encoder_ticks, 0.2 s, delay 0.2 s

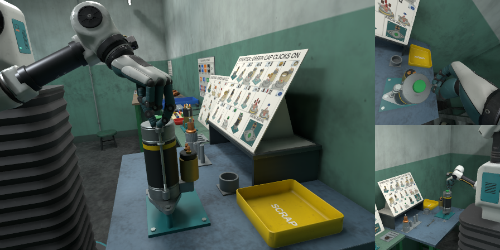R joints 15 45 103 24 -83 36, 485 -488 253, 2 -2 -100, 87 -49 3, 2, tips 16 37 125, 23 54 125, 7 54 125, -10 41 57, -21 40 52. Torso joints 446. Base. Camera 460 -960 361, 17 95 -25, 98 -20 -7
2215,2558,3224,2321,1101,2457,2,16,37,125,23,54,125,7,54,125,-10,41,57,-21,40,52,446,0,0,2048

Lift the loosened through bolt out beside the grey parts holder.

2203,2717,3148,2781,1259,1944,0,14,50,121,22,50,124,6,50,123,-10,43,56,-21,41,51,446,0,0,2048
